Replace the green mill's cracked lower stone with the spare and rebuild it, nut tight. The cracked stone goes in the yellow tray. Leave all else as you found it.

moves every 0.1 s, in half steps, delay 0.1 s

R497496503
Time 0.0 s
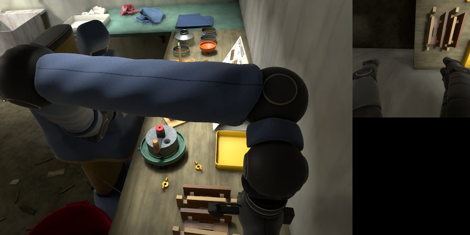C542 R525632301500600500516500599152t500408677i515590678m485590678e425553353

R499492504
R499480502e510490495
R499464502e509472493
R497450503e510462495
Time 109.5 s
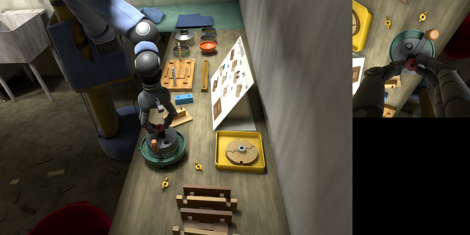C542 R469654416500600500400500490020t500478676i515520677m485520677e389532495

R497496501500602500500
R497496501500600500500
R497496503500600500500
R497496503500602500500
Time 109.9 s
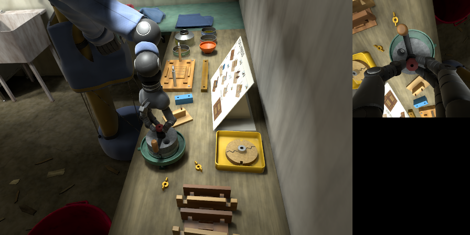C542 R469654416501600500423500563020t500477676i515519678m485520677e382539487

R497496503500602500500
R499496504500600500500
R499496504500600500500
R499496504502602501500
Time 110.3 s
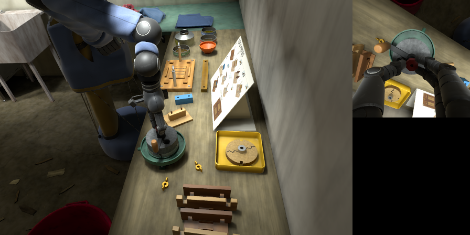C542 R469655416501600499489501599020t500477676i515519678m485520677e377547480

R499496504502602501500
R499496502500600500500
R499496504500598500500
R499496502500596500500
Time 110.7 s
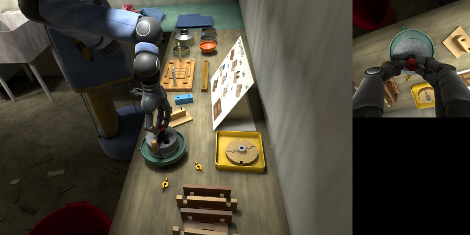C542 R468655416500600500562500578020t500477676i515519678m485520677e373555473

R501496503500596500500
R501496503500594500500
R501496503501588498500e507510492
R501496503501584498500e510496502
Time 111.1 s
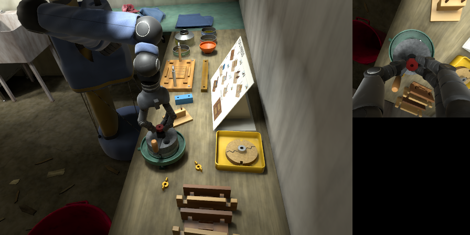C542 R468655416500600500598500519020t500477676i515519678m485520677e372560470

R501496503500584500500
R501496503500584500500e510510491
R502496501500584500500e511498500
R499496502500584500500
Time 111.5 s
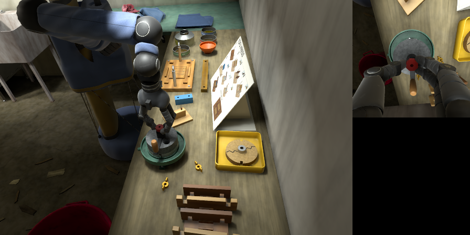C542 R468655416500600500593500463020t500477676i515519678m485520677e372561470

R500496500500584500500e505514491
R500496500501584498500e510496502
R500496500500586500500
R500496500500590500500
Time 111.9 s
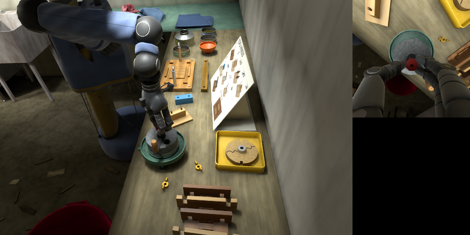C542 R469655416500600500551500414020t500477676i515519678m485520677e372560470

R500496500498588499500t500509497i500495498m500496499e502524484
R500496500498560499500t500503499i500498499m500499500e507508494
R500496500500528500500t500499500i500501500m500501500e510496502
R500496500500510500500t500498500i500502500m500502500
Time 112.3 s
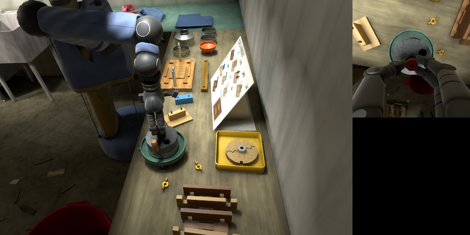C542 R469655416500600500499500400022t500476677i515520678m485520677e372563469

R499496502500496500500t500497500i500504500m500504500e509492505
R497496501500466500500t500497500i500505500m500505500e511478515
R495496502500436500500t500495500i500507500m500507500
R497496503500420500500m500505501e513476516
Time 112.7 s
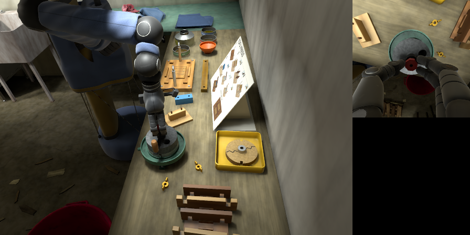C542 R469655416500600500523500403031t500472677i515525678m485525677e373558472

R496498500498412499500t500498500
R496496500498406499500
R497496501500402500500e522472521
R498496499500402500500
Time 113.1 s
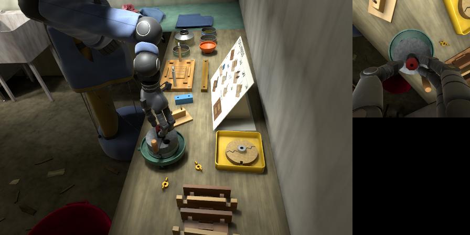C542 R468655416500600500581500442036t500470677i515528678m485529678e375550477

R497496501500410500500e517484511
R496496499500418500500
R498498499500414500500
R500498500500404500500
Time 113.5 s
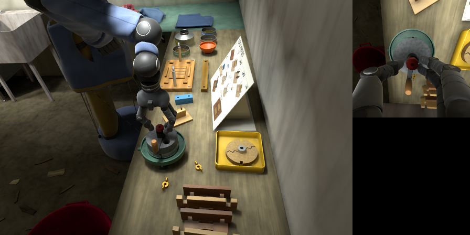C542 R468655415500600500600500497036t500470677i515528678m485529678e378546480

R497496501500400500500
R497496501499400497500
R499496502499398497500e532472529
R498496499500400500500
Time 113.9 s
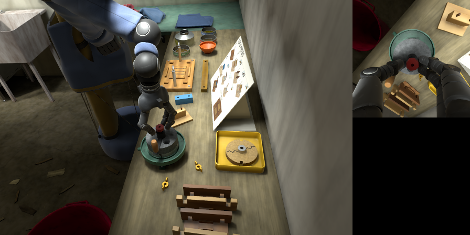C542 R468655415500600500574500567036t500470677i515528678m485529678e382540486

R500496500500400500500
R502496501498398499500
R499496502498400499500
R499496504501400498500
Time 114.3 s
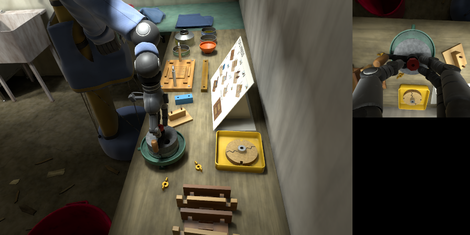C542 R469655415500600500505500600036t500470677i515528678m485529678e390532495

R497498501501402498500
R497496501498406499500
R499496504498410499500e526494510
R499496504498410499500e510504495
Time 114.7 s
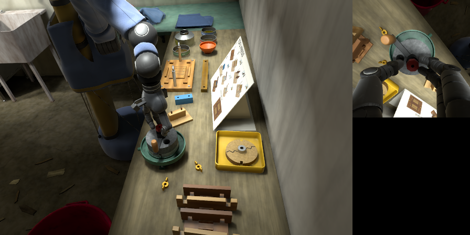C542 R469655415500600500430500571036t500470677i515528678m485529678e398526503

R499498502501408498500e504508489
R499496504500408500500e504508489
R499496504500408500500e502508488
R498496506500410500500e502508488
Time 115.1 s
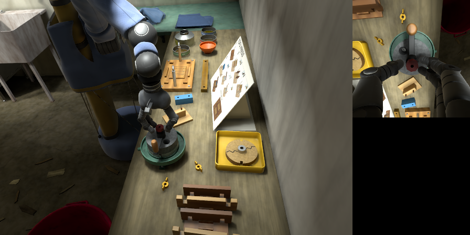C542 R469655415500600500400500508036t500470677i515528678m485529678e398526503

R497496503500410500500e502508490
R497496503500408500500e503510491
R497498503500410500500t500503500i500498500m500497500e503508491
R497498503500430500500t500505500i500495500m500495500e503508491
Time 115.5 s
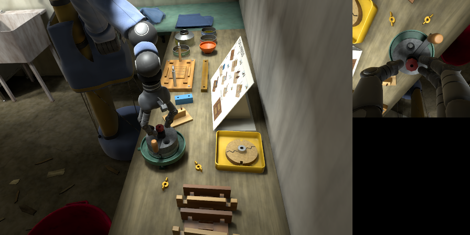C542 R469655416500600500414500449036t500470677i515528678m485529678e397526503

R497496503500458500500t500505500m500495500
R497496503500480500500t500505500i500495500m500495500e504508489
Rt500505500i500495500m500495500
Rt500501500i500501500m500499500
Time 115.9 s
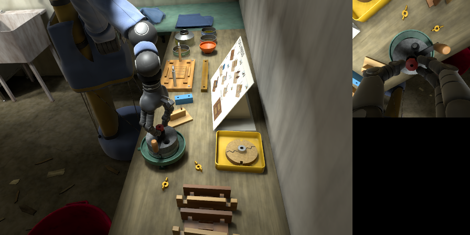C542 R469654416500600500432500427025t500475677i515523678m485523678e397526503

Rt500504498i500498499m500497499
Rt500508497i500496498m500495498
Rt500512496i500492498m500492497
R497496501500504500500t500511496i500494498
R497496501500536500500t500511496i500493498m500492497
R497496501500576500500
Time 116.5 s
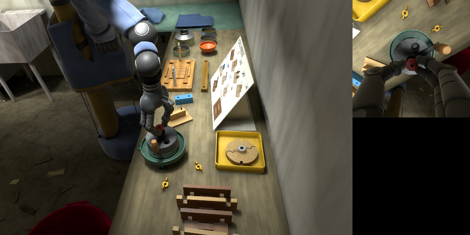C542 R469655416500600500430500428020t500478676i515520677m485521678e397526502

R498496499501596498500m500492498
R498496499498602499500
R497496501500602500500
R497496501500602500500
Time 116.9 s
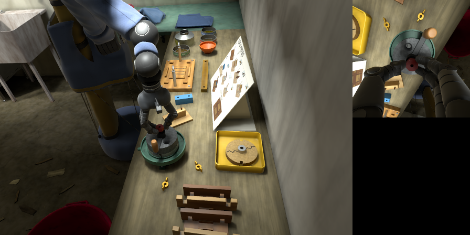C542 R469655416500600500400500497020t500478676i515520677m485520678e387533493

R497496501500600500500
R497496501500602500500
R497496503500602500500
R497496503500602500500
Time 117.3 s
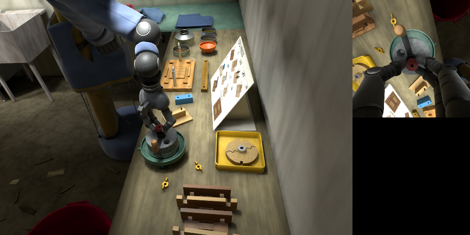C542 R469655416501600500421501561020t500478676i515520677m485520678e382539487

R497496501502600501500
R499496502502600501500
R499496504500602500500
R499496504500602500500
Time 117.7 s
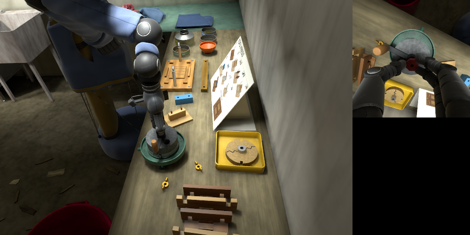C542 R469655415500600500497500600020t500478676i515520677m485520678e376549478

R499496504500600500500
R499496504500598500500
R499496502500598500500
R499496502500596500500
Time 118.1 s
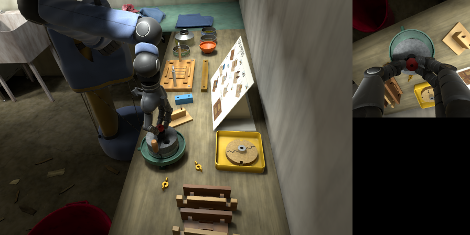C542 R468655416500600500560500580020t500477676i515520677m485520678e373555473

R501496503500592500500
R501496503500588500500e506522485
R501496503500586500500e513498500
R501496503500586500500
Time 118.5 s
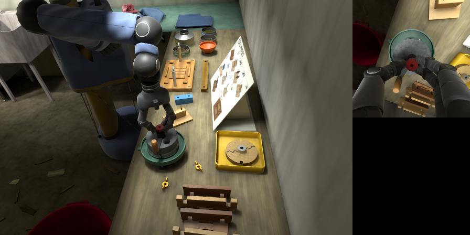C542 R468655416500600500599500513020t500477676i515519677m485520678e372560470

R501496503501584498500e508506495
R500496500501584498500e510494502
R499496502500584500500
R499496502500584500500e506516489
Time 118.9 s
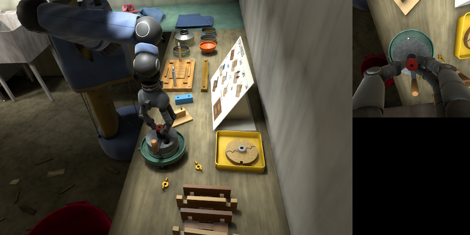C542 R468655416500600500590500457020t500477676i515519677m485519678e372560470

R500496500501586498500e510498502
R500496500500584500500
R500496500500584500500
R500496500501584498500m500494498e503520486
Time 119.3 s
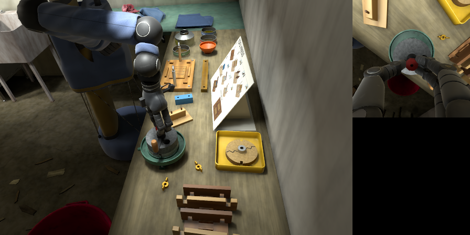C542 R469655416500600500546500411020t500477676i515519677m485519678e372561470

R500496500500566500500t500505498i500497499m500497499e508496501
R499496502498536499500t500500499i500501500m500501500e512486507
R499496502498514499500t500499500i500502500m500502500
Rt500498500i500503500m500503500
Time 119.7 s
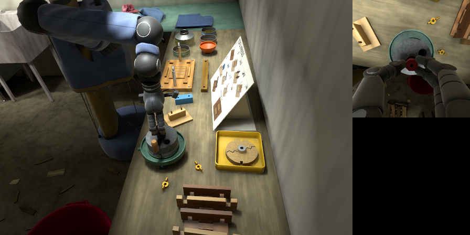C542 R469655416500600500499500400022t500476676i515520677m485520678e372561470

R498496499500478500500t500497500i500504500m500504500e517480513
R497496501500442500500t500495500i500506500m500507500
R497494503500420500500t500495500i500506501e516470519
R496496500500410500500t500497500
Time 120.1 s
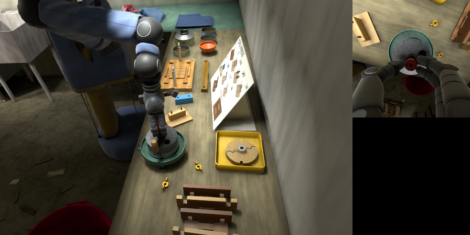C542 R469655416500600500518500402029t500472676i515524677m485524678e374556473

R496498500500406500500t500499500
R497498501500408500500e518476522
R497496501498412499500i500501500e514484514
R497496501498414499500
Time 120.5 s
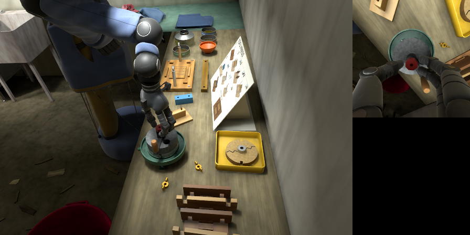C542 R468655416500600500583500444036t500469676i515528678m485528678e377548479

R496496500500408500500
R497496501500400500500
R498496499500398500500
R498496499500398500500
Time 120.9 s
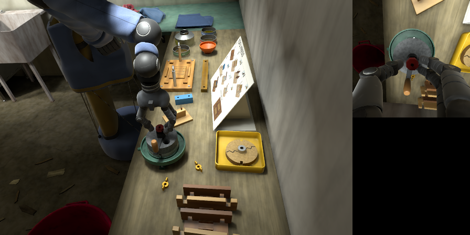C542 R468655416500600500600500503037t500469676i515528678m485528678e379543483

R498498499500398500500e536470529
R500496500500398500500
R500496500500394500500
R500496500499392497500
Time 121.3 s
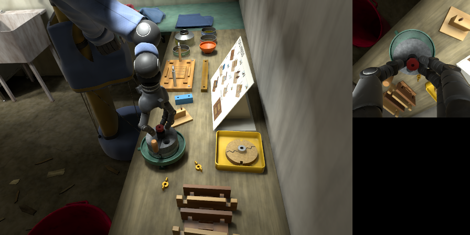C542 R469655415499600500560500580037t500469676i515529678m485528678e388534493

R499496502499392497500
R499496502500394500500e546478532
R499498502500398500500
R499496502498404499500
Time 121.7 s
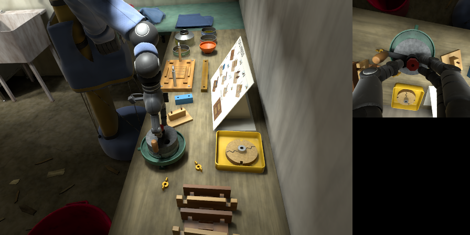C542 R469655415500600500492500600037t500469676i515529678m485528678e394529499

R499496504499406497500e516498504
R497496503501406498500e502508490
R497498501500406500500e503510486
R499496502498406499500e504508489
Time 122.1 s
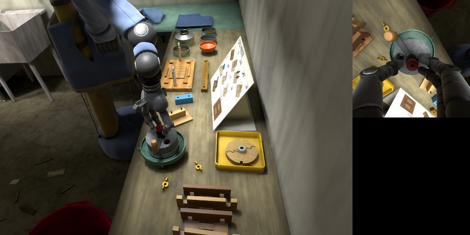C542 R469655415500600500427500568037t500469676i515529678m485528678e398526503

R500496504500406500500e502508490
R498496506500406500500e504508489
R498496506500406500500e504508489
R497496503500406500500e502508488
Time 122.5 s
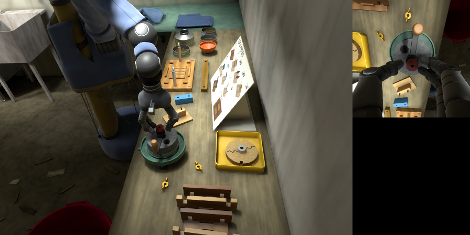C542 R469655416500600500400500503037t500469676i515529678m485528678e398526503

R497498503500406500500e502510488
R497498503500420500500t500507500i500495500m500496500e503508491
R497496503500448500500t500510500e503508491
R497496503500472500500t500504500i500495500m500496500
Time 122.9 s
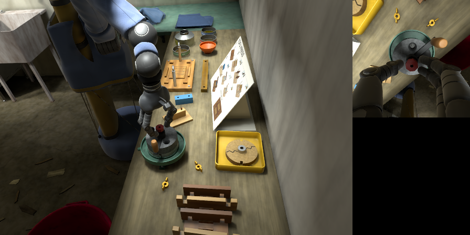C542 R469655416500600500421500439035t500471676i515528678m485528678e397526503

Rt500505500i500495500m500496500
R497496501500498500500t500499500i500495500m500496500
R497496501m500496500
Rt500503499i500499500m500499500
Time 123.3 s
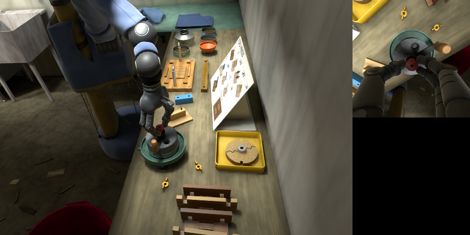C542 R469655416500600500429500429024t500475677i515521678m485522678e398526503

Rt500509498i500497499m500497499
Rt500513496i500494498m500495498
R497496501498520499500t500513495i500493497m500493497
R497496501498560499500t500513495i500491497m500492497
R496496500501592498500t500512496
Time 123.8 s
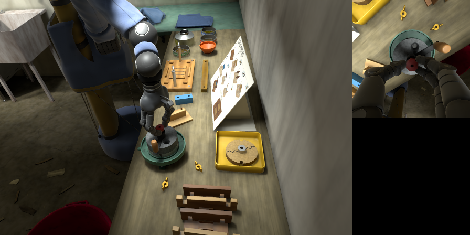C542 R469655416500600500421500439020t500478676i515520678m485521677e395527501

R496496500501600498500
R496496500500602500500m500493498
R497496501502602501500
R499496502502600501500
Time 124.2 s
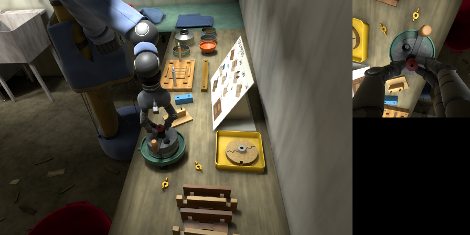C542 R469655416501600500401501511020t500478677i515519678m485520677e387534493

R497496503500600500500
R497496503500602500500
R497496503502602501500
R499496504502602501500
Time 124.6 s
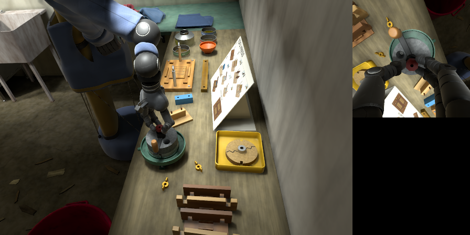C542 R469655416501600500430501571020t500478677i515519678m485520677e381540487

R499496504500600500500
R499496504500600500500
R499496504502602501500
R499496504502600501500
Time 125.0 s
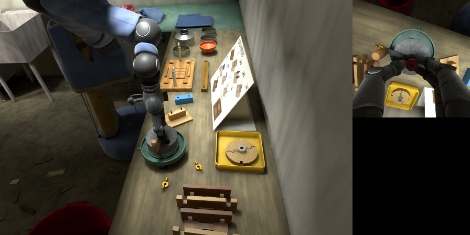C542 R469655415501600500500500600020t500478677i515519678m485520677e376548479

R499496502500598500500
R500496504500598500500
R500496504500596500500
R501496503502594501500
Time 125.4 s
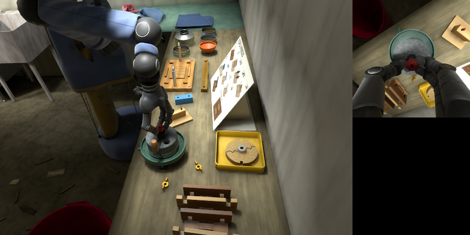C542 R468655416501600500576500565020t500478677i515519678m485520677e372558472

R501496503502590501500
R501496503500586500500e509508493
R501496503500588500500e508498501
R501496503500594500500
